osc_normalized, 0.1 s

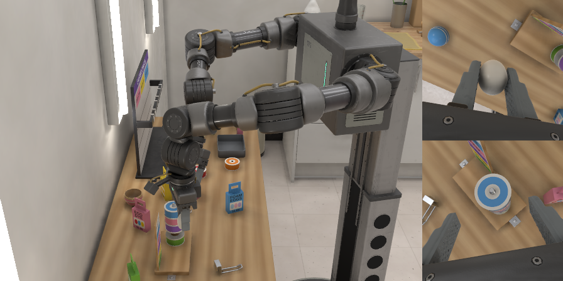R 578 107 201, 38 41 -83, 73 -68 0, 84. L 607 339 236, 0 0 -100, 8 -100 0, 30. Camera 769 1470 1089, -18 -86 -47, -98 21 -1

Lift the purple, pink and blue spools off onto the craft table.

[0.000, 0.000, 0.000, 0.000, 0.000, 0.000, -0.53, 0.000, 0.000, 0.000, 0.000, 0.000, 0.000, 0.67]
